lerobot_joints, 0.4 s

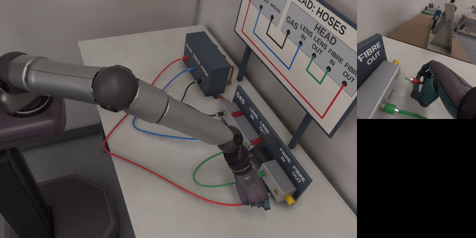R joints 49 72 33 60 89 -41 -57, 652 -454 48, 40 -3 -92, -7 -100 0, 2, tips 17 34 106, 19 58 108, 7 45 63, -11 43 56, -22 42 51. Torso joints 745. Base. Camera 190 -749 874, 31 60 -74, 93 -36 9
{"j1.pos": 49.2, "j2.pos": 71.9, "j3.pos": 32.5, "j4.pos": 59.6, "j5.pos": 88.9, "j6.pos": -40.5, "j7.pos": -56.8, "grip.pos": 3, "thumb_x.pos": 17.2, "thumb_y.pos": 33.8, "thumb_z.pos": 105.9, "index_x.pos": 18.6, "index_y.pos": 57.7, "index_z.pos": 108.3, "middle_x.pos": 6.5, "middle_y.pos": 44.8, "middle_z.pos": 63.0, "ring_x.pos": -10.5, "ring_y.pos": 42.6, "ring_z.pos": 55.7, "little_x.pos": -22.0, "little_y.pos": 42.1, "little_z.pos": 51.0, "t1.pos": 745.3, "forward.pos": 0.0, "left.pos": 0.0, "turn_left.pos": 0.0}

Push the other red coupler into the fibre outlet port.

{"j1.pos": 48.3, "j2.pos": 74.0, "j3.pos": 33.5, "j4.pos": 55.8, "j5.pos": 90.7, "j6.pos": -40.9, "j7.pos": -61.8, "grip.pos": 0, "thumb_x.pos": 19.3, "thumb_y.pos": 43.2, "thumb_z.pos": 101.9, "index_x.pos": 20.1, "index_y.pos": 47.2, "index_z.pos": 102.3, "middle_x.pos": 6.5, "middle_y.pos": 45.8, "middle_z.pos": 62.0, "ring_x.pos": -10.5, "ring_y.pos": 43.6, "ring_z.pos": 54.7, "little_x.pos": -22.0, "little_y.pos": 42.1, "little_z.pos": 50.0, "t1.pos": 745.3, "forward.pos": 0.0, "left.pos": 0.0, "turn_left.pos": 0.0}
